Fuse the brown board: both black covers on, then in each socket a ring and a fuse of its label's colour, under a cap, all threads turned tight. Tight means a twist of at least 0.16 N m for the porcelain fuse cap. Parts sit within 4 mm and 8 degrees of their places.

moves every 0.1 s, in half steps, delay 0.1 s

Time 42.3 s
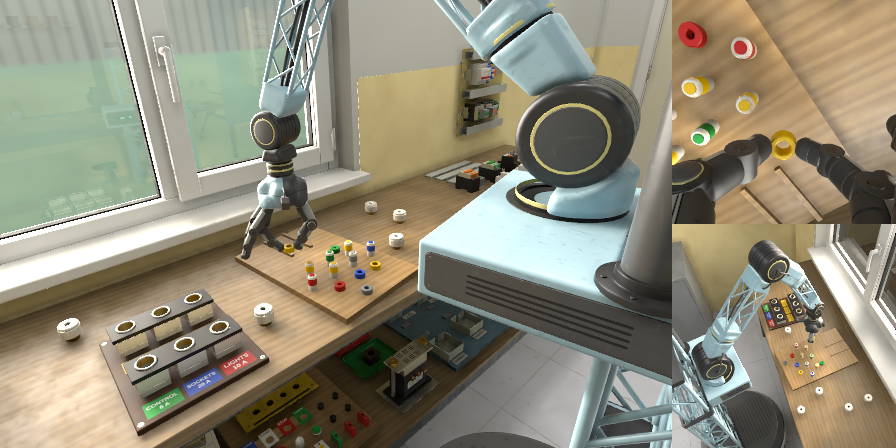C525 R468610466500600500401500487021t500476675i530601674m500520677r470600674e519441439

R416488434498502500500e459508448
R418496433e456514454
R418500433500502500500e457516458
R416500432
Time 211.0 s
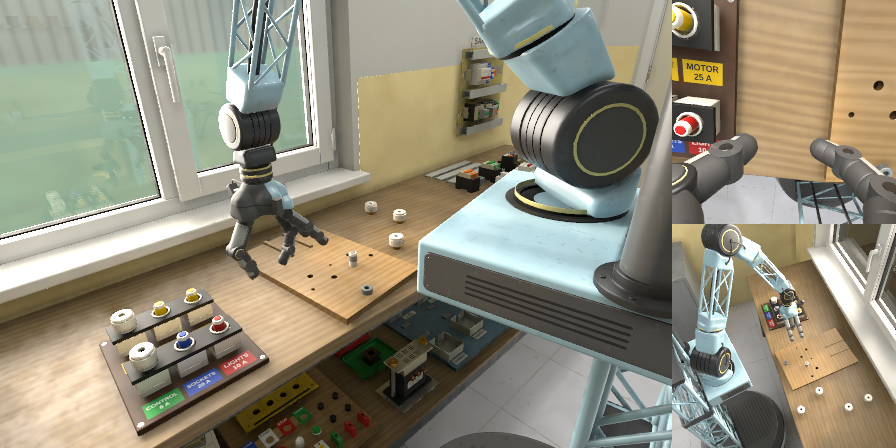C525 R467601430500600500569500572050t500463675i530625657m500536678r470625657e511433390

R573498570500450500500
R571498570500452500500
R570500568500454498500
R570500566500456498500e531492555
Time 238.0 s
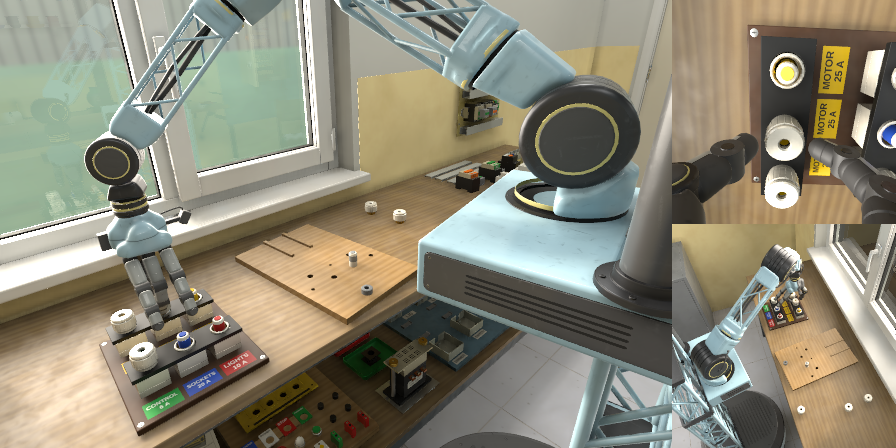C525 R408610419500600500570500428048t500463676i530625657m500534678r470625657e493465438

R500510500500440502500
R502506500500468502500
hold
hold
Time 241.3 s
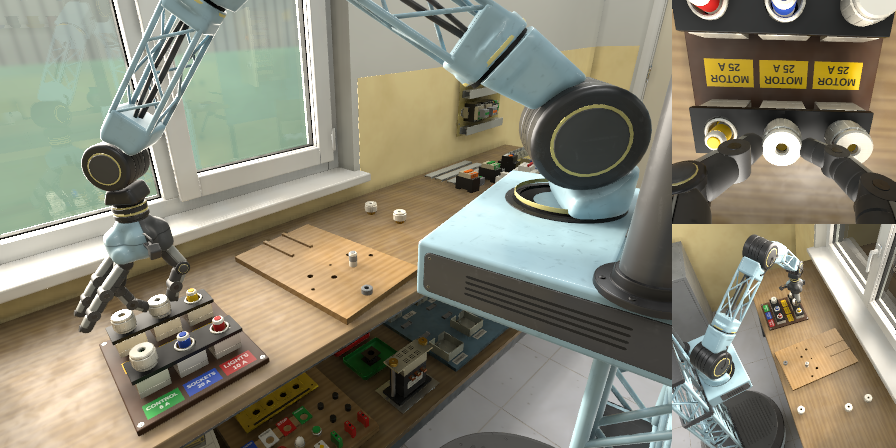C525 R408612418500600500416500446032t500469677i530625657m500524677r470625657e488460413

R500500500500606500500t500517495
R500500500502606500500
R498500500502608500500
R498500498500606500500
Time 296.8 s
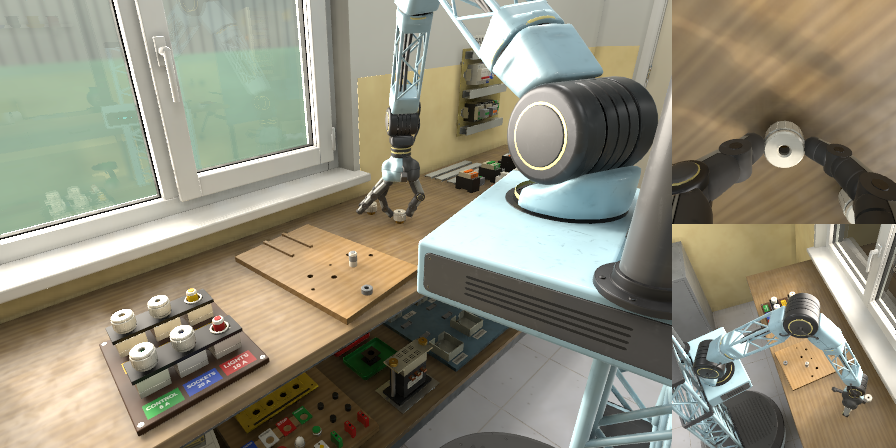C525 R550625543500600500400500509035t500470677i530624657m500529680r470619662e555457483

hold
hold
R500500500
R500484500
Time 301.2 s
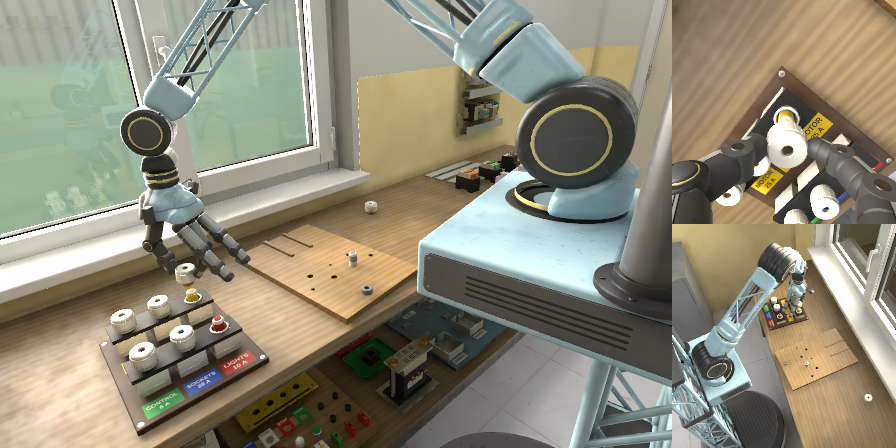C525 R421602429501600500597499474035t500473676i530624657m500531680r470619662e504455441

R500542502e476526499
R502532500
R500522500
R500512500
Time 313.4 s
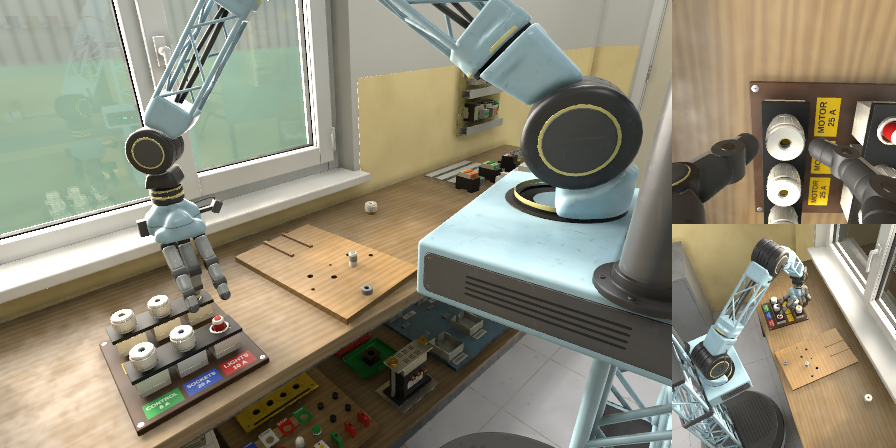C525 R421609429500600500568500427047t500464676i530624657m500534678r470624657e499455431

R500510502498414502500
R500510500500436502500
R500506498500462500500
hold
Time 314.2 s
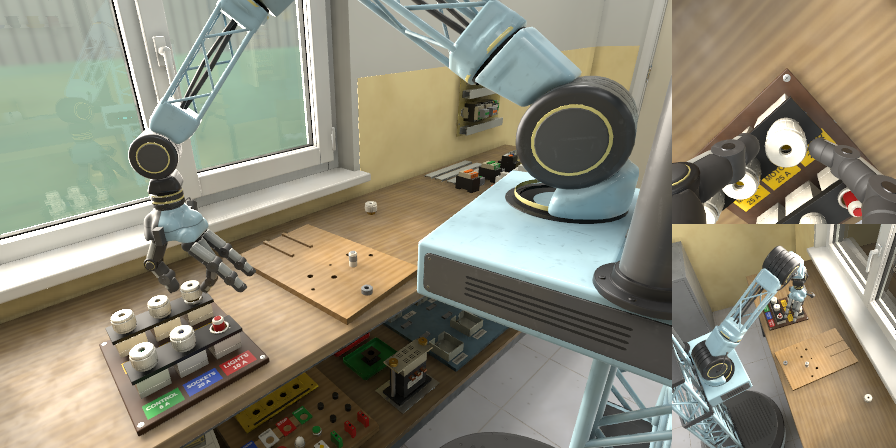C525 R421611429500600500599500489047t500464676i530624657m500534678r470624657e501460442

Rm500484496
Rm500484495
Rt500505500
Rt500508499
Rt500511499m500486496
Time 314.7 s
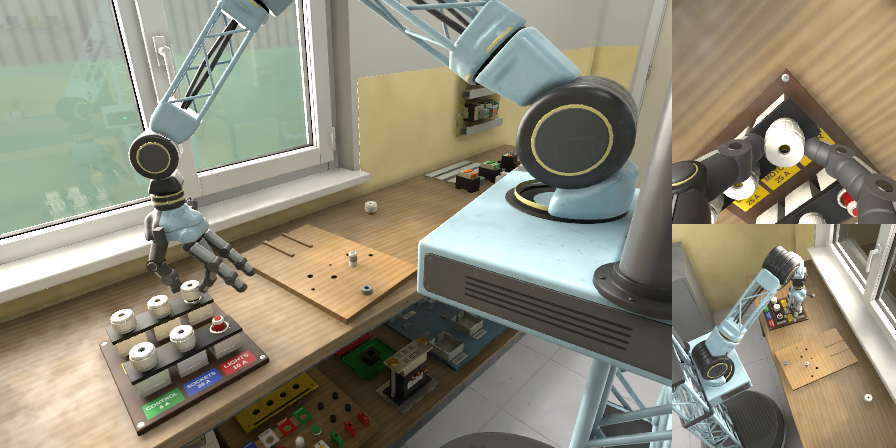C525 R422611429500600500599500488035t500471677i530624657m500529678r470624657e501460442

Rt500513498
Rt500514497
Rt500515496
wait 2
R502500500500528500500
R502500500500558500500
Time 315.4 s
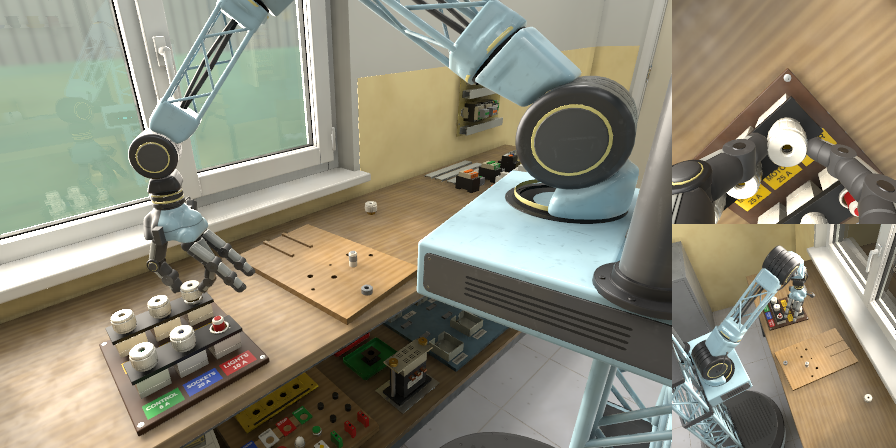C525 R421611429500600500599500486035t500473677i530624657m500531678r470624657e501460442

R502502498500582500500e488484454
R502502498500596498500
R503500496500604498500
R501502496500606498500
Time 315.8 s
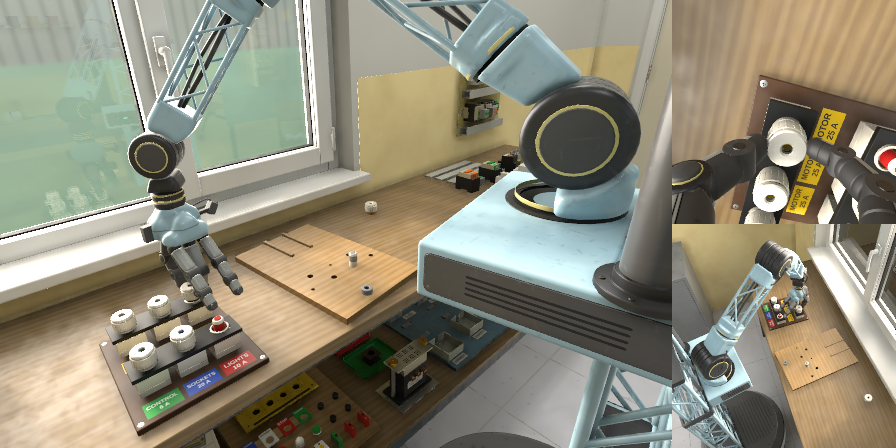C525 R421611429500600500565500424033t500473677i530624657m500530678r470624657e498456431

R502502498500606498500
R501502496500606498500
R501502496500608500500e482492439
R499502496500608500500
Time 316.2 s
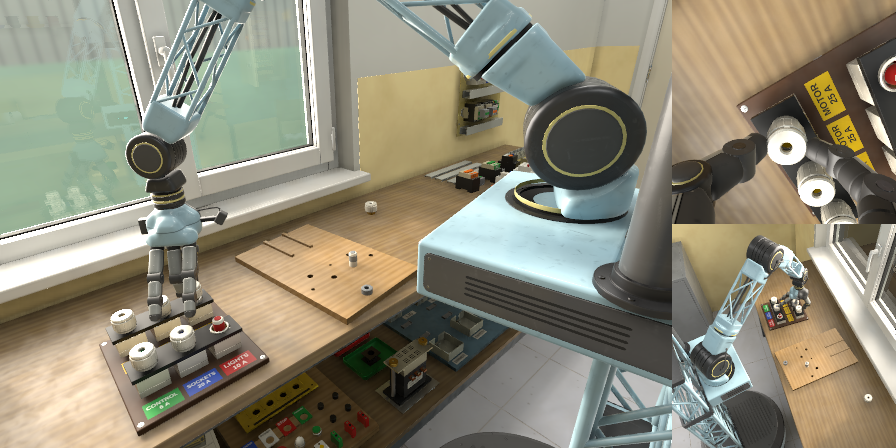C525 R421611430500600500501500400033t500473677i530624657m500529678r470624657e496454424

R499502494500610498500
R499502496500610498500
R497502496500610500500t500500498
R495502495502610500500t500501496
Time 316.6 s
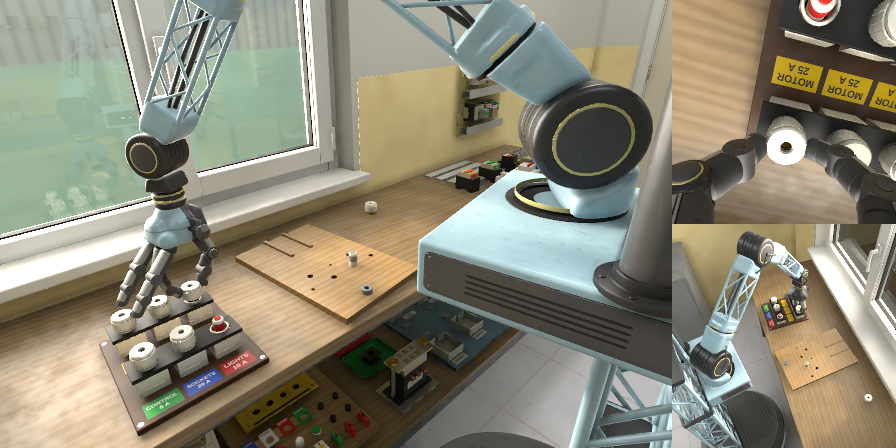C525 R422611430500600500428500430032t500473677i530624657m500528678r470624657e493453412

R497502496502610500500t500503495
R498502498500608500500t500508495e486508440
R500500500500606500500t500513495
R500500500500606500500t500517496
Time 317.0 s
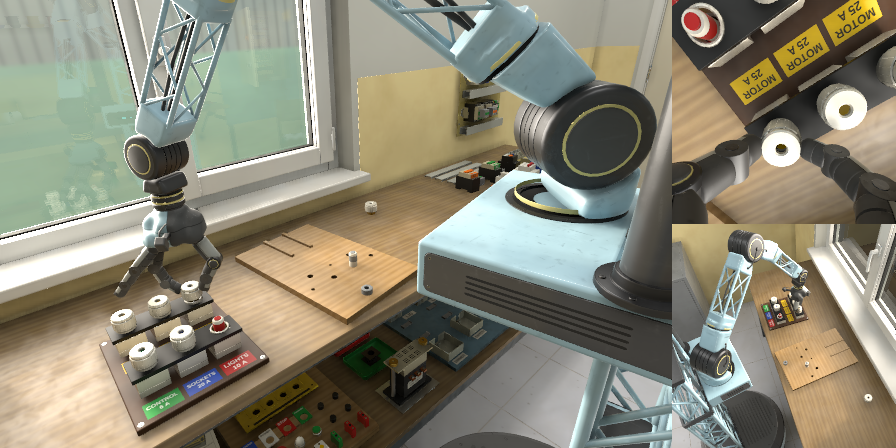C525 R421612429500600500400500503032t500469675i530624657m500524677r470624657e490455400

R498500500500606500500
R498500500500604500500
R496500499502604500500
R496500499502602498500m500489497e486522440
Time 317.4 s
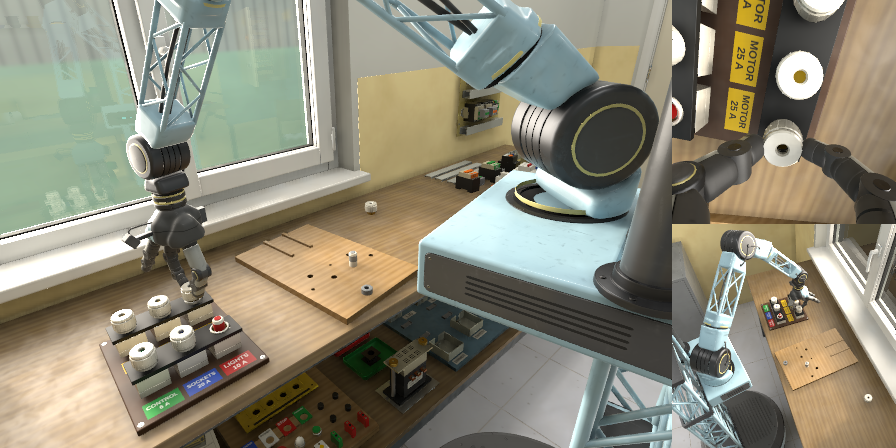C525 R422612429500600500439500579031t500471675i530624657m500525677r470624657e487458386

R496500501500600500500
R496500501500600500500
R496500501500600500500e487526448
R496500501502598500500
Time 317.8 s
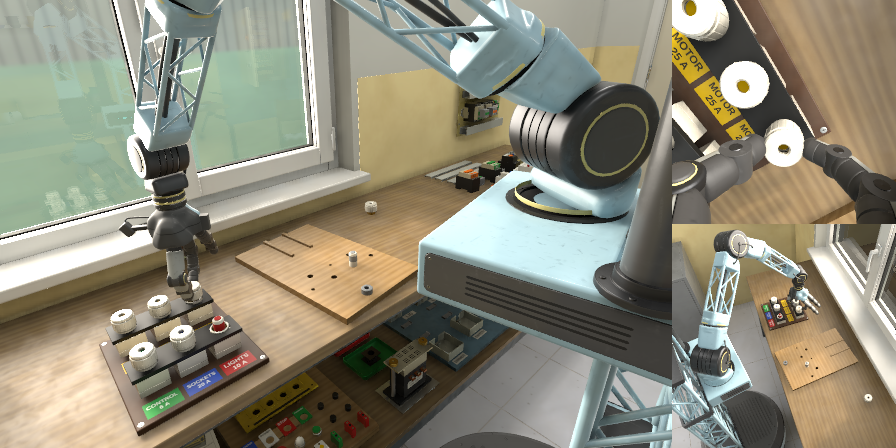C525 R422612429500600500499500600031t500472675i530624657m500526677r470624657e485461378

R498500502502598500500
R497500504500596500500
R497502504500596500500e489530458
R499500504500596500500e489536450
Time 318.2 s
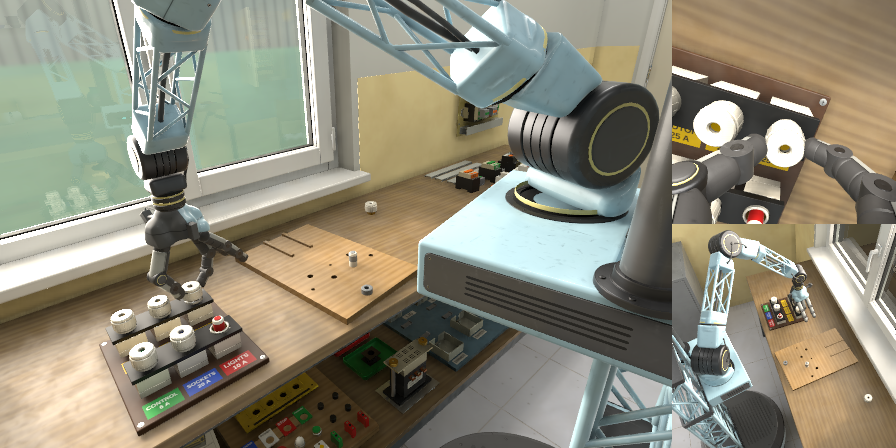C525 R422612428500600500565500576031t500473675i530624657m500527677r470624657e483466368

R499500504500594500500e489542446
R500502502500592500500
R500500502500590500500
R500500502500588500500e494530467
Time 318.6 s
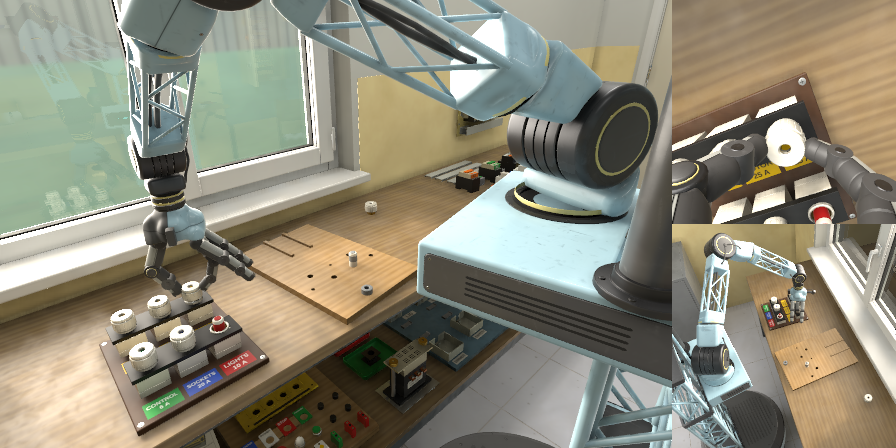C525 R422612428501600500599500516031t500473675i530624657m500528677r470624657e481474357

R500500502502580500500
R500500500502566502500e495536463
R500500500500544502500
R500500500500520500500
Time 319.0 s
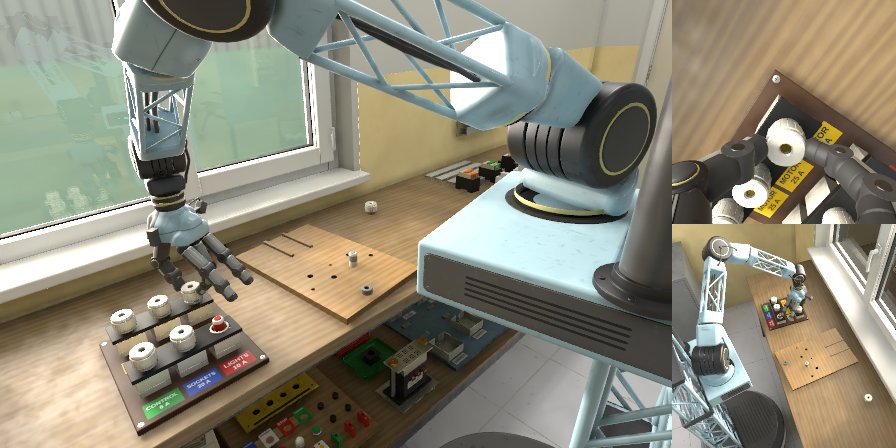C525 R422612429500600500593500462031t500474675i530624657m500528677r470624657e479481350

hold
hold
R500500500500498502500t500509497m500489497
R502500500500498502500t500503499m500496499
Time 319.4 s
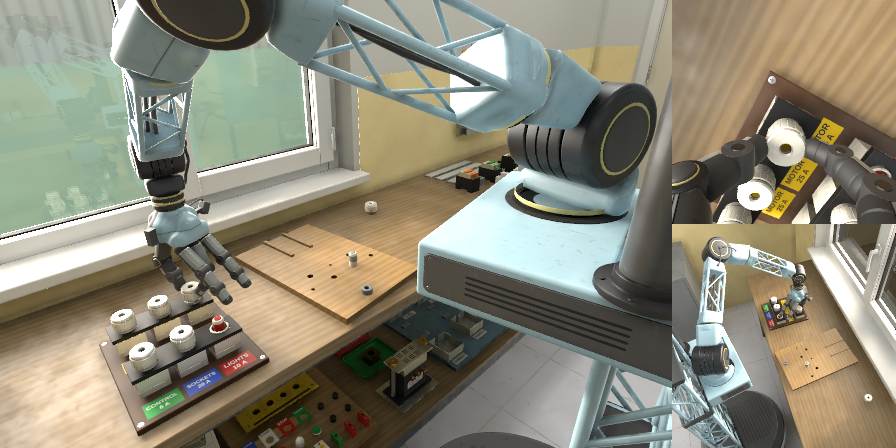C525 R422612429501600500591499458031t500474675i530624657m500528678r470624657e479483349

Rt500499500m500501500
R500498500500494500500
R500496500500472500500t500499500m500501500
R500492500500448500500m500501500e505482511
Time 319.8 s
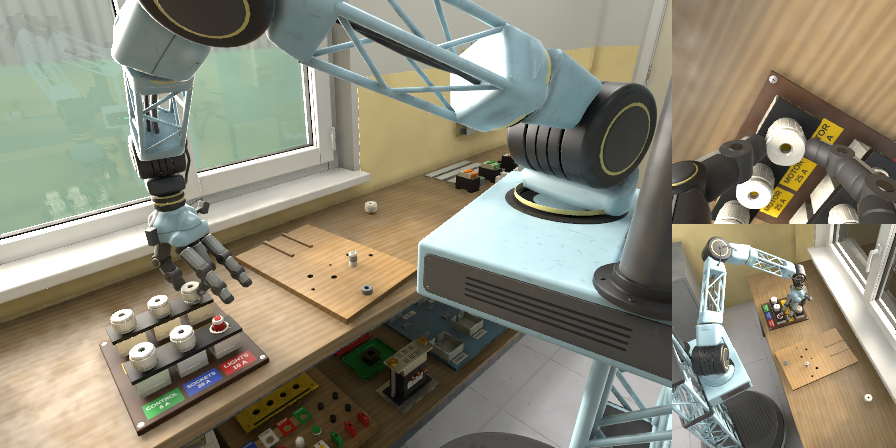C525 R422612428500600500593500462035t500472675i530624657m500530678r470624657e479482349

R502490502500428500500t500497500m500503500e506474517
R502492500500416500500t500493500m500505500e509468523
R502494502500410502500t500492500m500505500e508466529
R500496502500410502500t500494500m500502500
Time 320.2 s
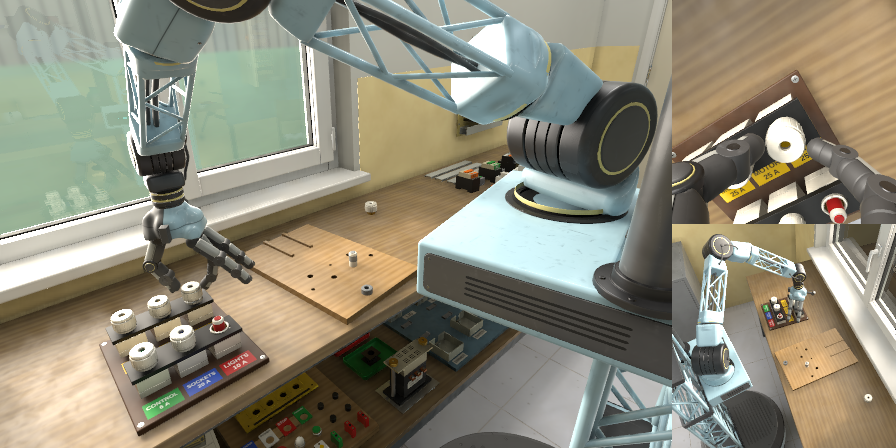C525 R422610429500600500599500517042t500468675i530624657m500533678r470624657e480477353

R500498502500410500500
R500500502500410500500m500499500
R500498500500410500500
R500498500500410500500e508476533
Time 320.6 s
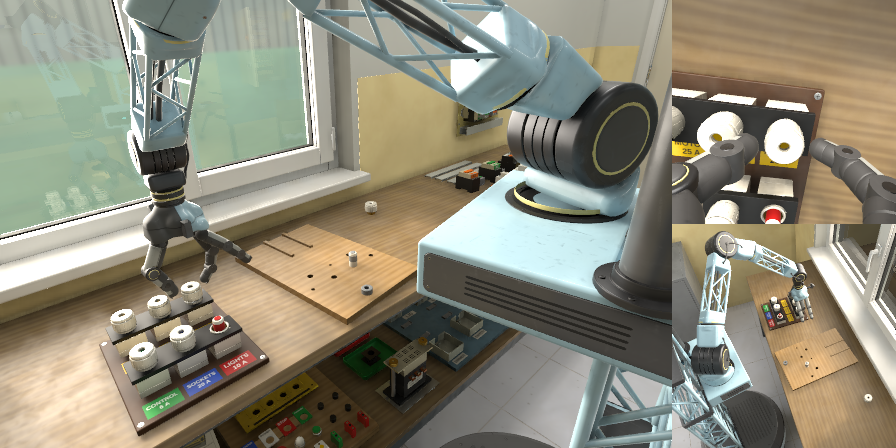C525 R422610429500600500566500575048t500463675i530624657m500535678r470624657e482470361

R500500500500408500500
R500500500500406500500
R500498502500406500500
R500500500500406500500e508478543
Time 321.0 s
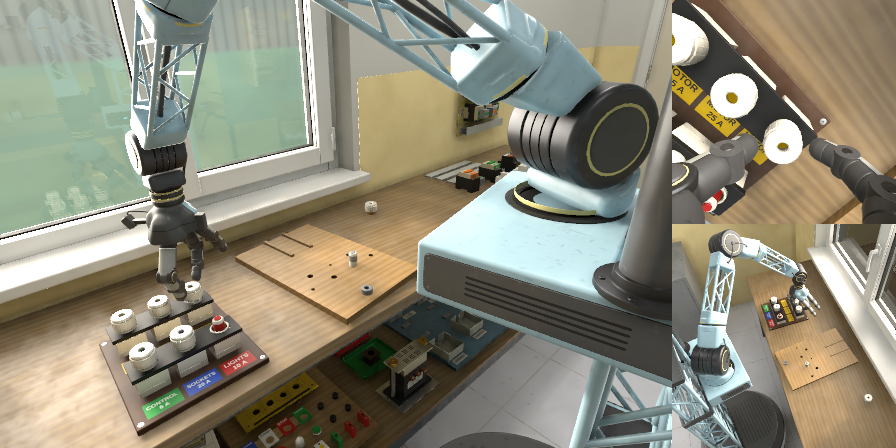C525 R421610429500600500503500600048t500463675i530624657m500534678r470624657e484464369

R498500500500404500500
R500500500498402500500
R500498500498402500500e510480548
R500500500500402500500
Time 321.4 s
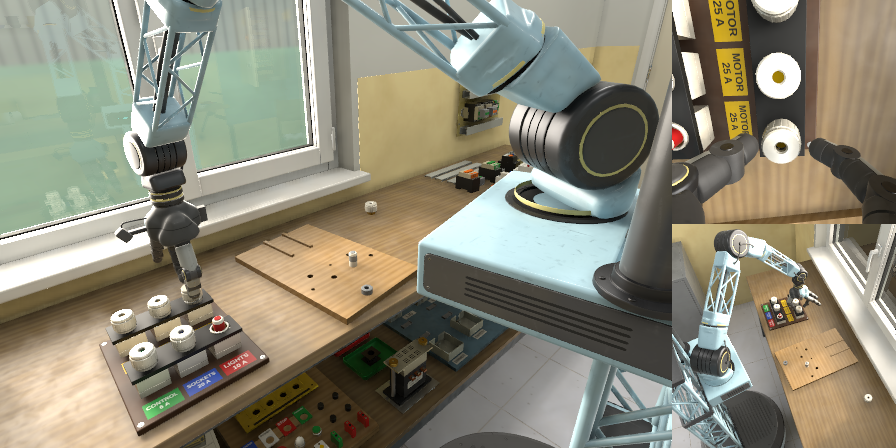C525 R421610429500600500436500577048t500463675i530624657m500534678r470624657e486459379

R500500498500400500500
R502498500498398500500
R502498502498398502500e511486550
R500500500500398502500
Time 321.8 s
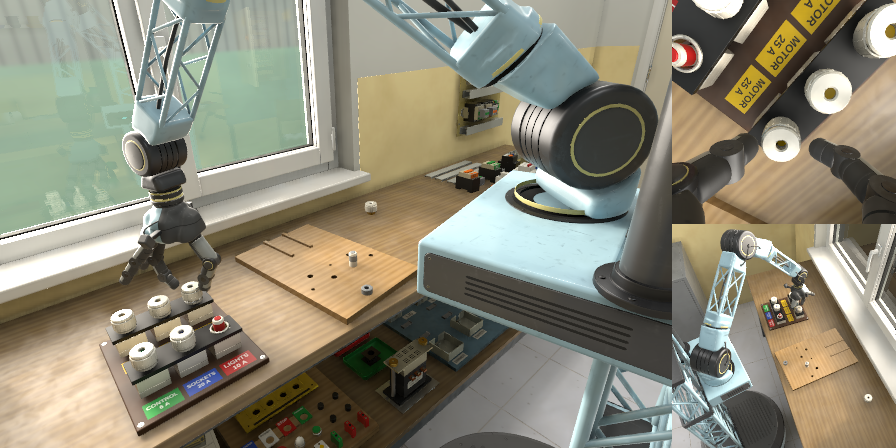C525 R421610429500600500401500512048t500463675i530624657m500534678r470624657e488456390

R500500498500398500500
R500500500500396500500
R500500500498396500500
R502500500498398500500
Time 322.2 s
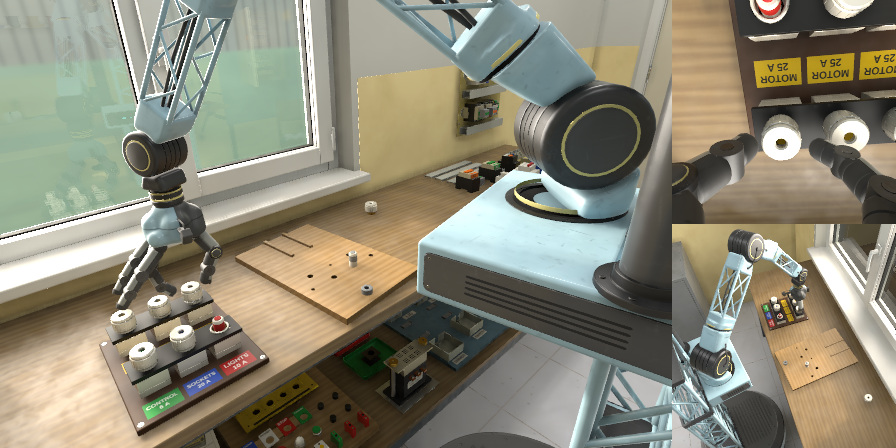C525 R421610429500600500421500439048t500463675i530624657m500534678r470624657e491453400

R502498500500398500500
R500500500500398502500e512500546
R500506500498398502500
R502510500498408500500
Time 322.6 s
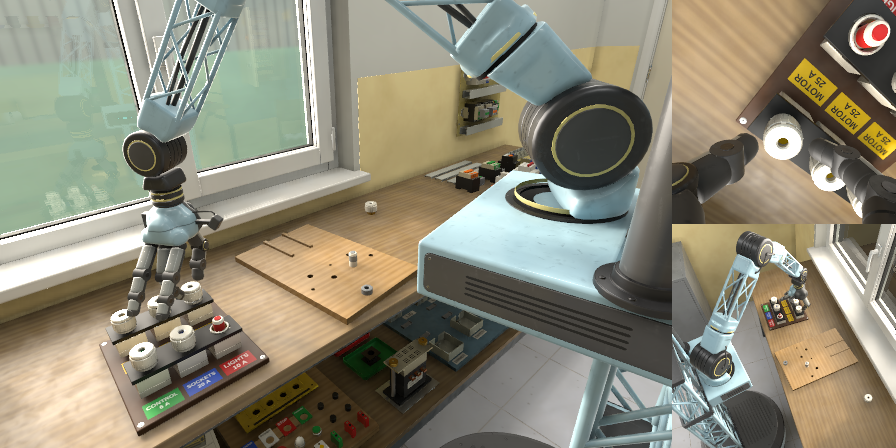C525 R421610429500600500485500401048t500463675i530624657m500534678r470624657e494453412

R502510502500428500500
R500508500500454500500
hold
hold
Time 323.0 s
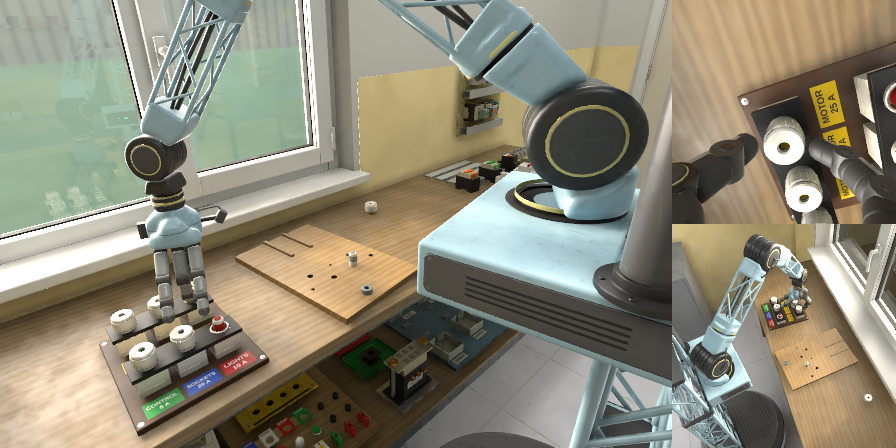C525 R421612429500600500532500405048t500463675i530624657m500534678r470624657e495454420

hold
Rt500509501m500490501
R500500500500500500500t500510501m500485497
Rm500484496
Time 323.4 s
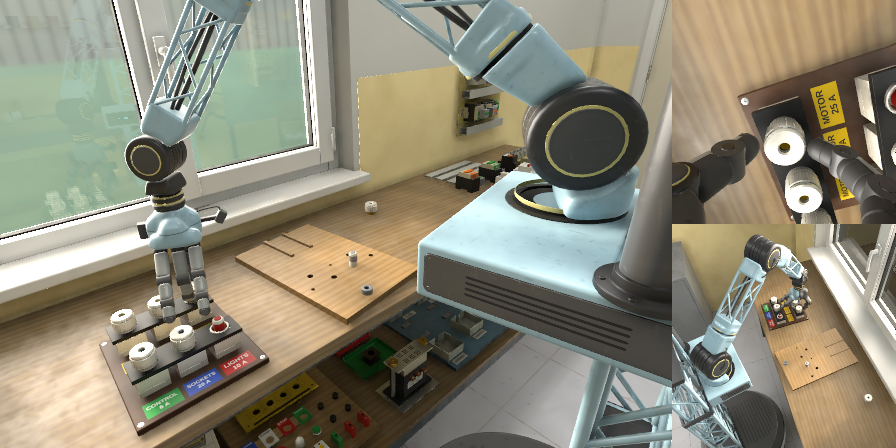C525 R421612429500600500531500405041t500466676i530624657m500530678r470624657e495455420

Rt500505500m500484495
Rt500506499m500484495
Rt500508498
Rt500511497
Rt500514496
Rt500516495
Rt500517495
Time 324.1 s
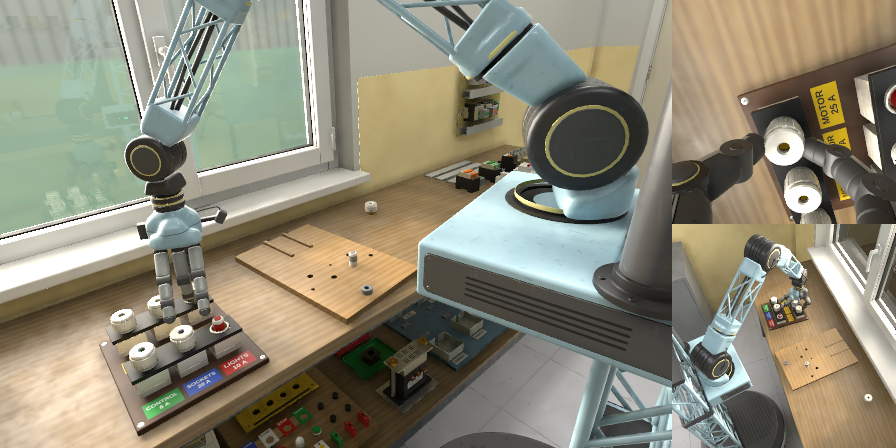C525 R421612429500600500532500405032t500472676i530624657m500527678r470624657e495455420

hold
hold
R500500498500528500500
R500500498500558500500
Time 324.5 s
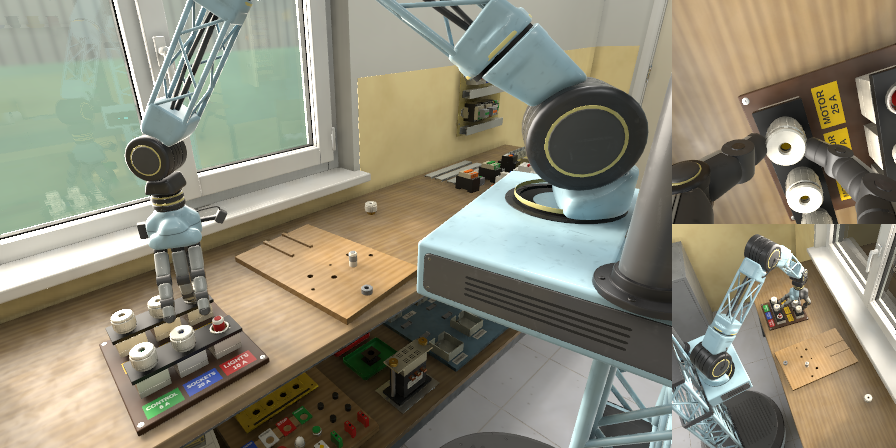C525 R421612429500600500529500404032t500473676i530624657m500528678r470624657e495455420

R500500498500582500500e488496452
R500500498500598500500
R501500496502606500500
R499500496502608500500t500500499
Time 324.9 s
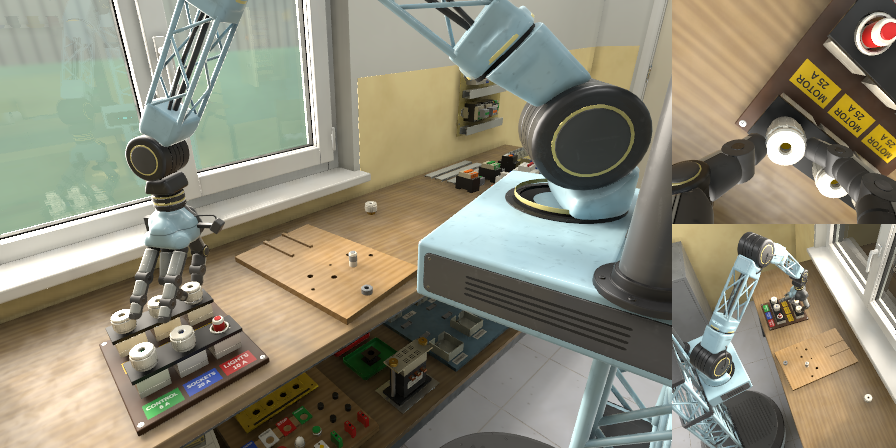C525 R421612429500600500467500406032t500473676i530624657m500528678r470624657e493454412

R499500496500608500500t500501499
R498500498500606500500
R500500500500606498500t500508497e484510441
R500500500500606500500t500513497
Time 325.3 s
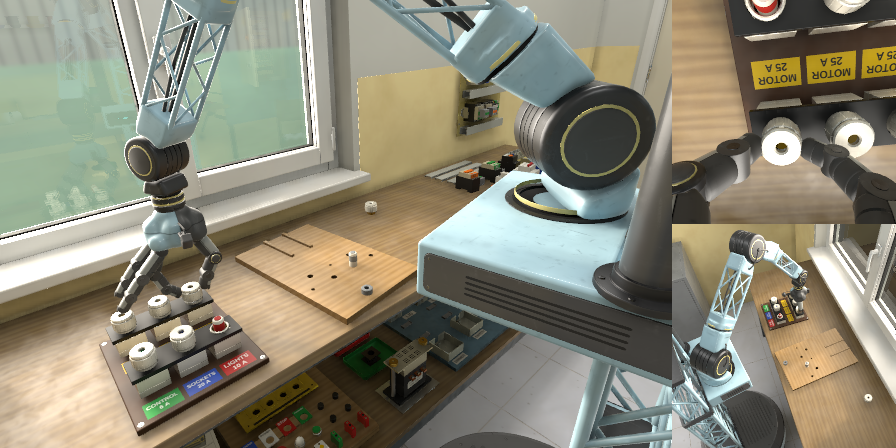C525 R421612429500600500409500458033t500468677i530624657m500524677r470624657e490455401

R500500498500606500500t500517495
R500500498500606500500e488514442
R498500498500604500500
R496500497502602500500
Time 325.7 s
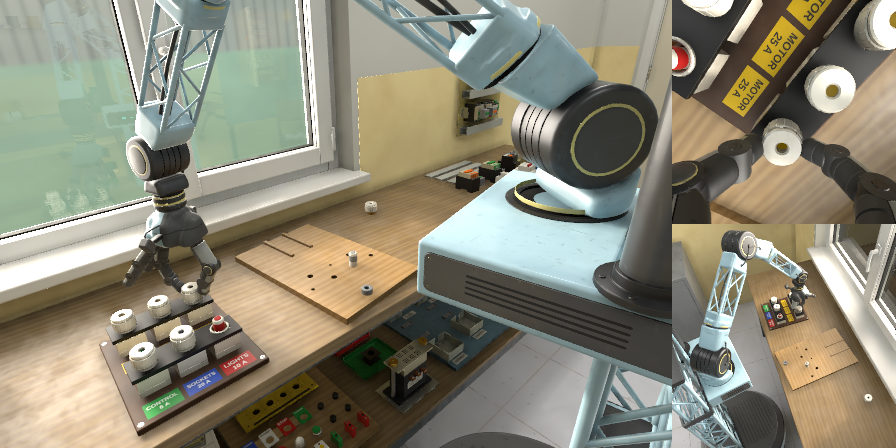C525 R422613429500600500406500535032t500470676i530624657m500525677r470624657e487457389

R496500499500602500500
R496500497500602500500e489522446
R496500497502598500500
R494500499502596500500
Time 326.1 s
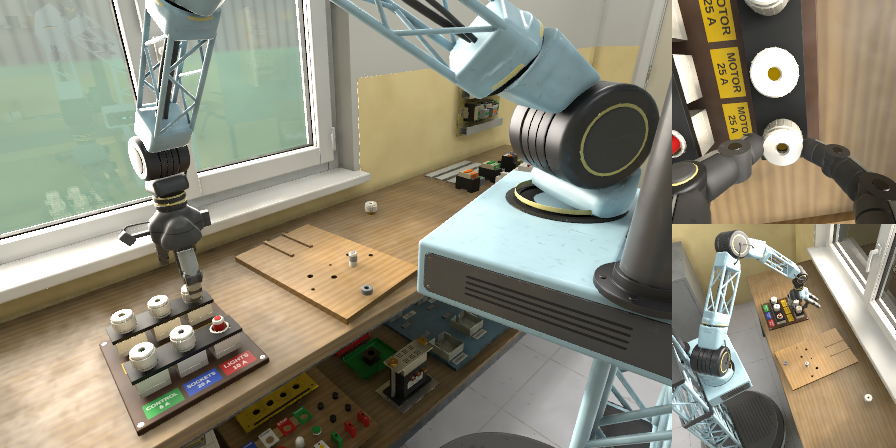C525 R422613429501600499456501590032t500470676i530624657m500525677r470624657e484461379

R494500499502596502500t500504499
R494500501500598502500t500506499e491526450
R494500501500596500500t500508499
R496500499500594500500t500512498
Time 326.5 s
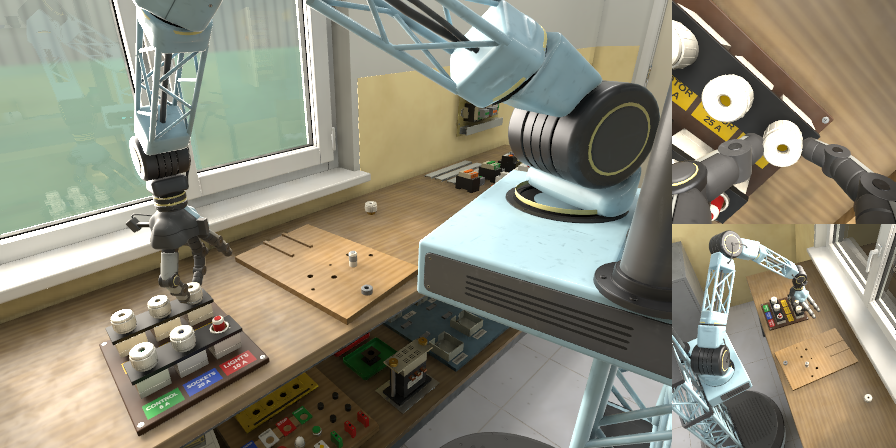C525 R422613429500600499527501596032t500470676i530624657m500525677r470624657e483466368

R498500500502592500500t500514497
R498500500502592500500t500516496e494532457
R498502502500592500500
R500502502500580500500
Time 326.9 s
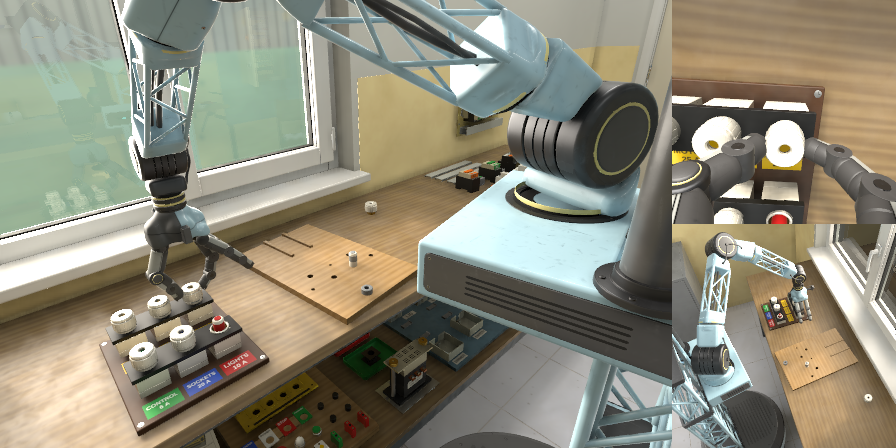C525 R422613428500600500582500557031t500473677i530624657m500528678r470624657e481472359

R500502502500562500500e494524473
R500502502500536500500
R502502502500514500500
hold
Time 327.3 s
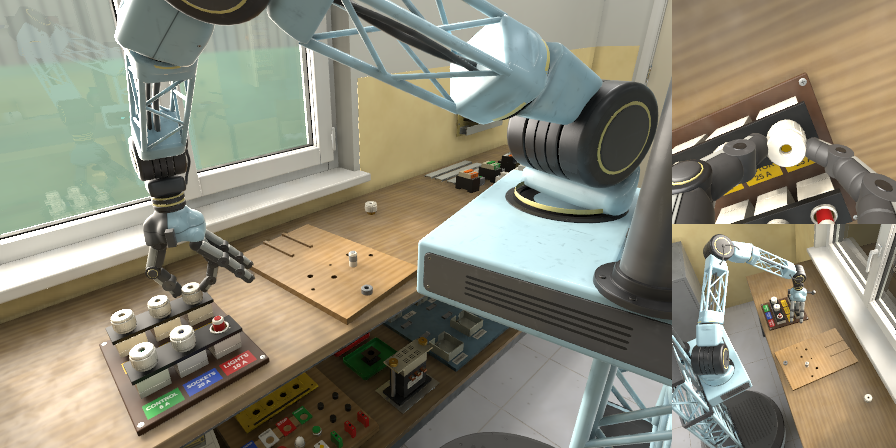C525 R422613428500600500598500522031t500474677i530624657m500529678r470624657e480477354

hold
R502502502500500500500t500505498m500495499r500500501
R502502502500502500500t500510497i500495504m500487497r500495504
Rt500516494i500493506m500479493r500493506
R502502502500504500500t500517494i500493506m500477493r500493506
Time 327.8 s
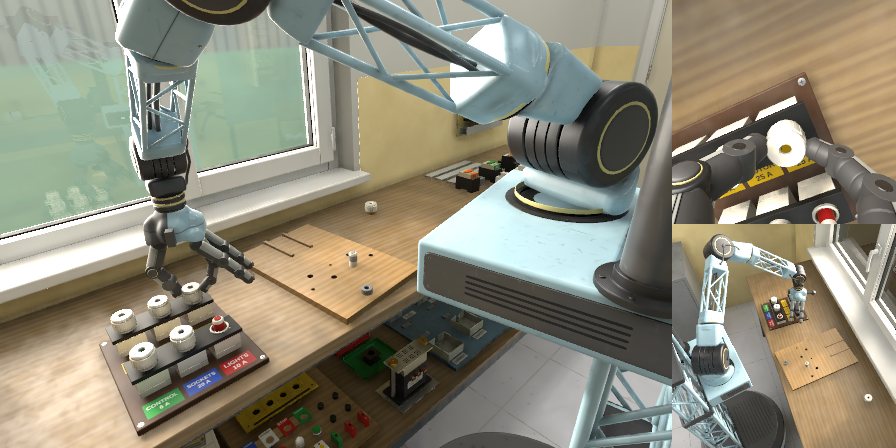C525 R422613428500600500598500520032t500474677i530623658m500529678r470624658e480477354

R502502502500518500500i500492506r500492506
R502502500500536500500i500492506r500492506
R502502500500548500500i500492506m500478493r500492506
R502502500500550500500i500492505r500492505
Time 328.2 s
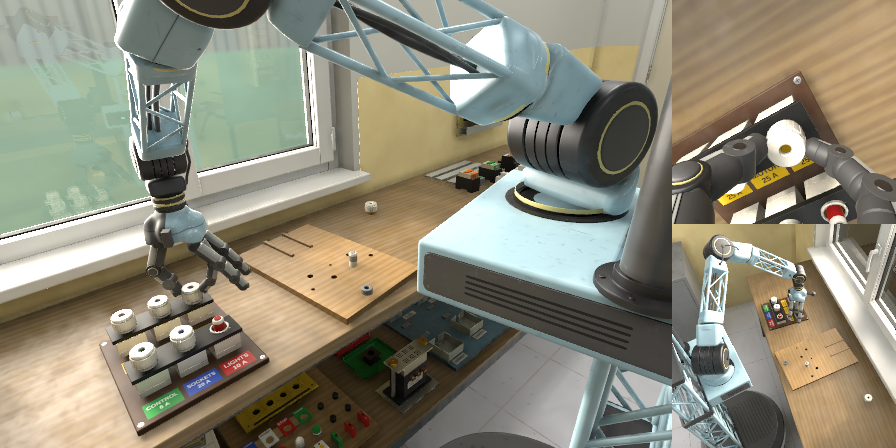C525 R422613428500600500600500507031t500474676i530614666m500528678r470614665e479478353

R502502500500544500500i500492505r500492505e498518482
R502502500500538500500i500494504r500492505
R502502500500530500500i500493504r500492505
R502502500500524500500i500495503r500492504
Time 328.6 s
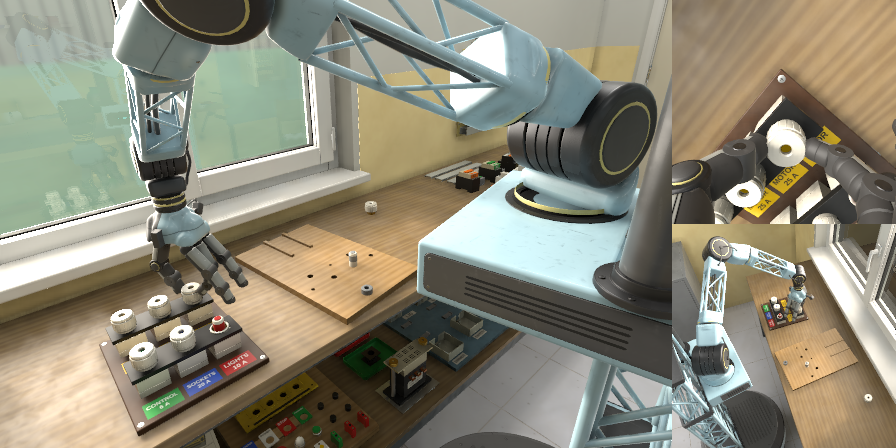C525 R422613429500600500597500474031t500474676i530605672m500528678r470605671e479482350

R500502498500518500500i500498501r500495502
R500502498500514500500i500498501r500497501
Rr500497501
hold
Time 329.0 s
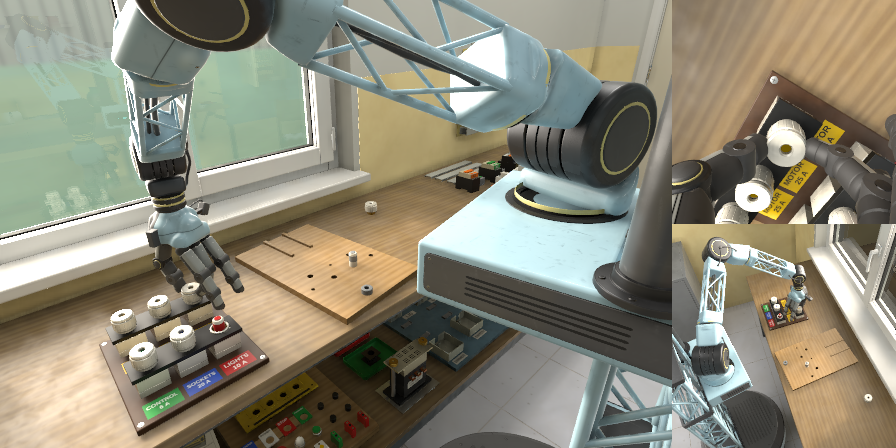C525 R422613429500600500592500460031t500474676i530601674m500528678r470597675e479483349

hold
R500502498500512500500
R500502498500524500500
R500502498500526500500e500512488
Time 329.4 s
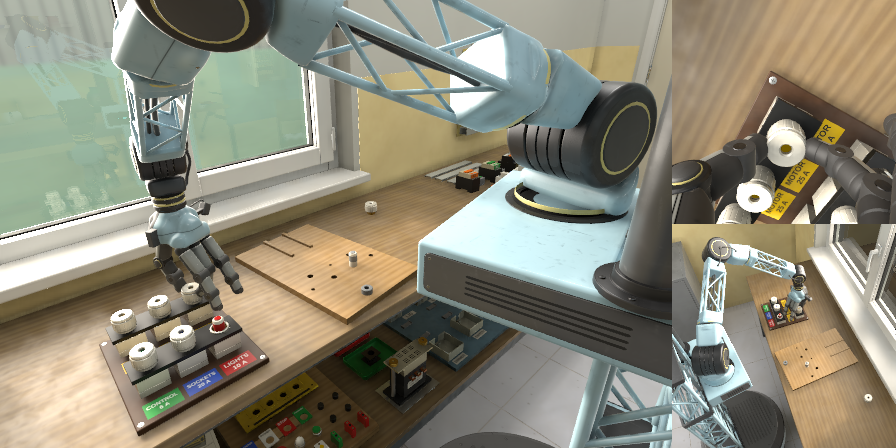C525 R422613429500600500590500457031t500474676i530600675m500528678r470595676e479483348

R500502498500522500500
R500502498500516500500
R500502498500512500500
hold
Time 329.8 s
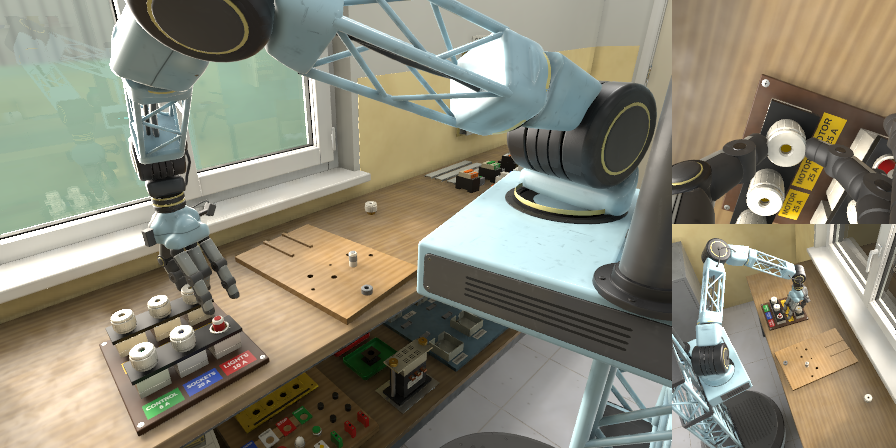C525 R422613429500600500582500443031t500474676i530600675m500528678r470595676e479485347

hold
R500500500500500500500
hold
hold
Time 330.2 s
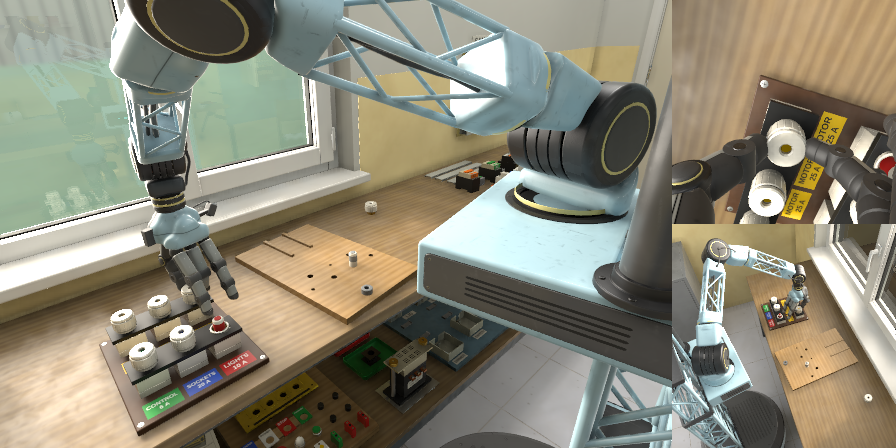C525 R422613429501600500581500441031t500474676i530600675m500528678r470595676e478485347

hold
Rt500514495i500499500m500481494
R500502498500500502500t500506498m500492498
Rt500499500i500501500m500500501
Ri500501500m500501500
R500502498t500499500
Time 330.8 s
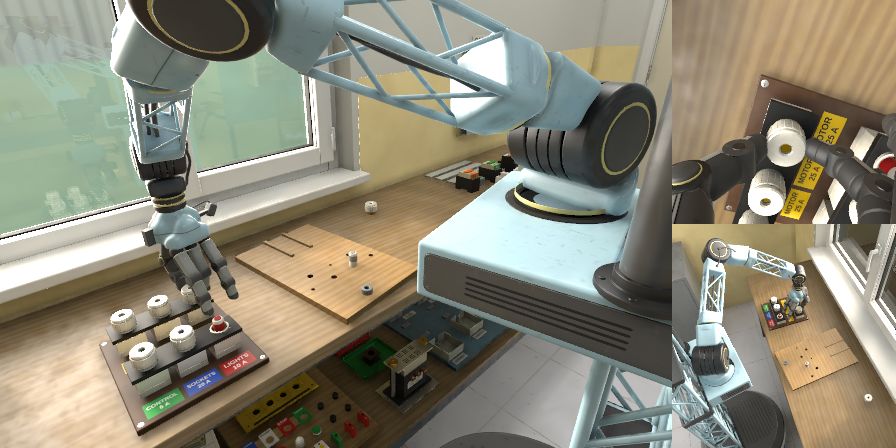C525 R422613429500600500581500442032t500473676i530599675m500529678r470595676e479485347

R500498498m500501500
R502482500t500498500m500502500
R503464504500496500500t500493500i500506497m500506500r500507497
R519454523500470500500t500489499i500513492m500508500r500518490
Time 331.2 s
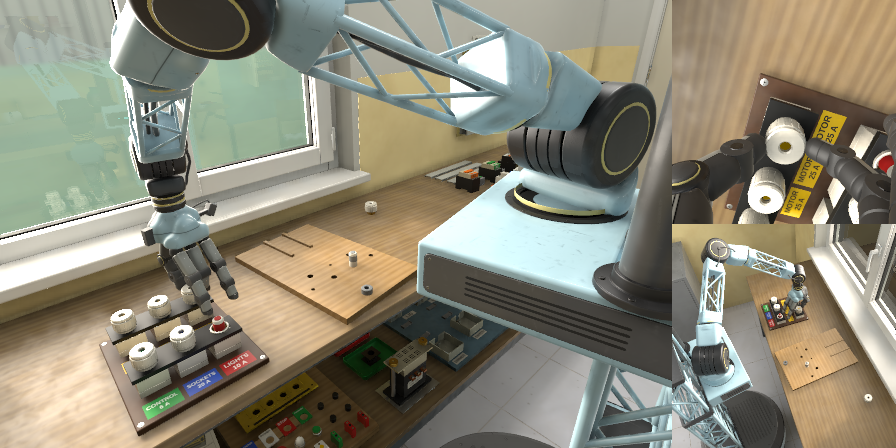C525 R422612428500600500581500442036t500471677i530600675m500531678r470595676e479484347

R535452543500442500500t500492499i500513492m500505500r500520488e516446534
R541462554500428500500i500516488m500502500r500518488e512446546
R543478556500426500500i500512490m500499500r500513490e509454554
R543490554500428498500i500510491r500509493
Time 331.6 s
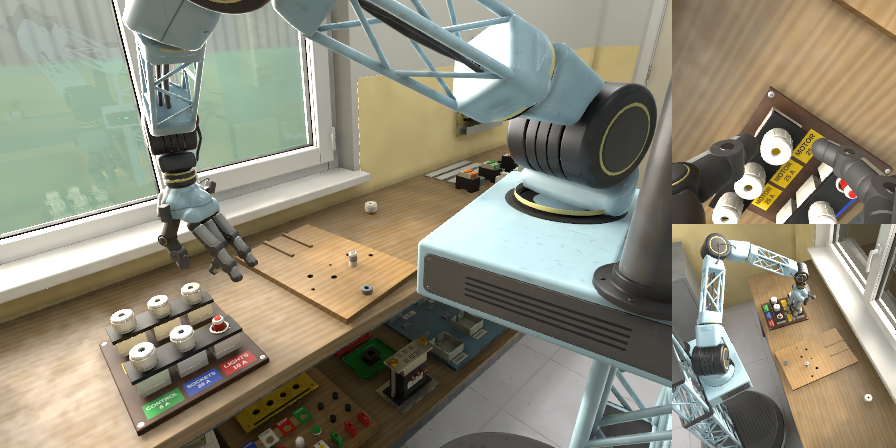C525 R428602436499600500596501474051t500463676i530614666m500537678r470614665e482474353

R543494554500428498500r500506495
R541496552500426500500i500504497m500499500
R539498552500424500500
R540500550500424500500r500501499e510468560
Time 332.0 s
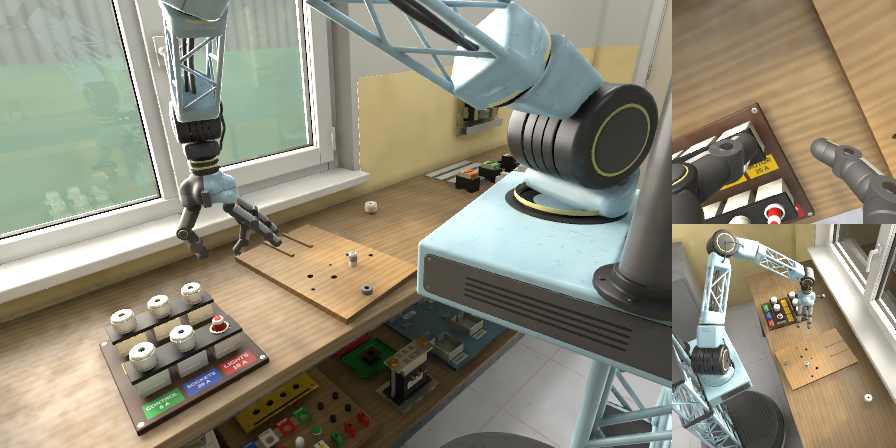C525 R437601447500600500596500528051t500462676i530624657m500536678r470623658e484465366

R538498547500422500500
R538500547500422500500
R540500550500420500500
R538500547500420500500
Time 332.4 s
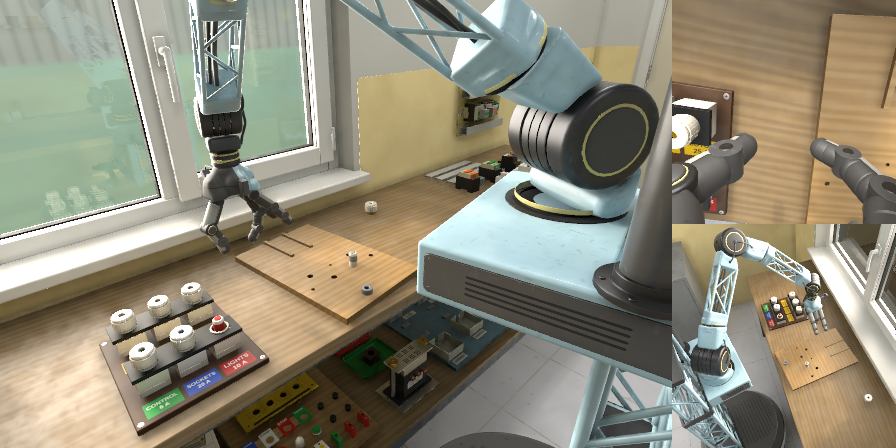C525 R445601458500600500565500576050t500462676i530625657m500536678r470624657e487457380

R536498547502420500500e522474563
R538498547502418500500e522478561
R538500547500418500500
R540500550500418500500
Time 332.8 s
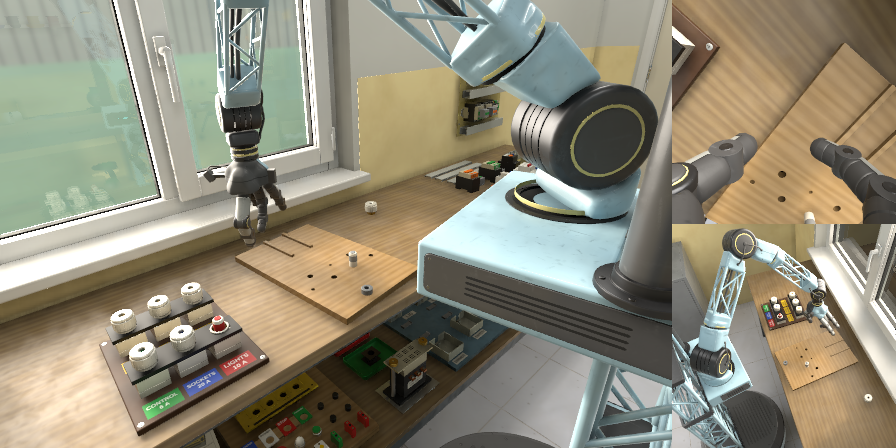C525 R453601468500600500510500600050t500462676i530625657m500536678r470624657e492451395

R540500550500416500500
R540498550500416500500
R540498550500416500500
R541500552500414500500e535486567
